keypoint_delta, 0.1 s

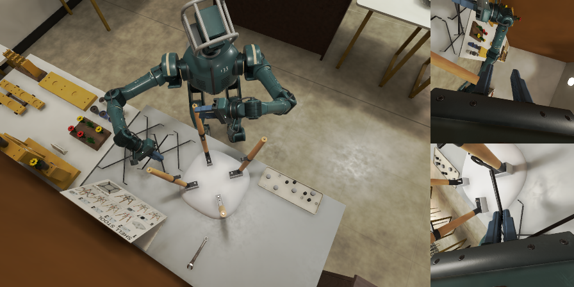R -329 1047 389, 56 82 -15, -80 49 -34, 6. L -106 781 475, -95 28 13, -27 -96 4, 33. Base. Camera 2003, -5 91 40, 100 6 0

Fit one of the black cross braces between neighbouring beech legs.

R513459513526475508540474510 L498506498511444535485447534 B500500500
